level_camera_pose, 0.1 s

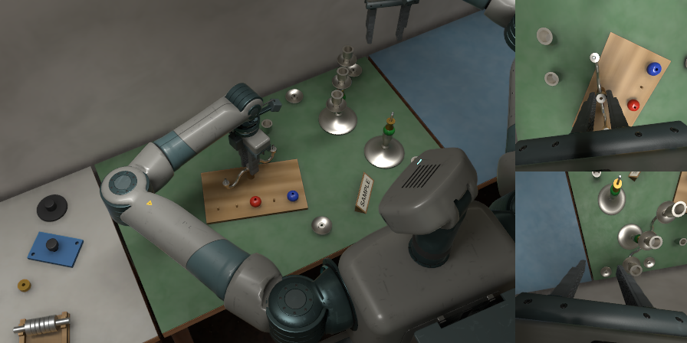R 278 1143 1174, 0 100 0, -99 0 -11, 67. L -81 1328 901, 0 100 0, 64 0 -77, 23. Base. Camera 1388, -4 83 55, 100 5 0
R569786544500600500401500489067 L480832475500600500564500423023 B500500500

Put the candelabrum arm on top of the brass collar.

L480830475500600500564500423000
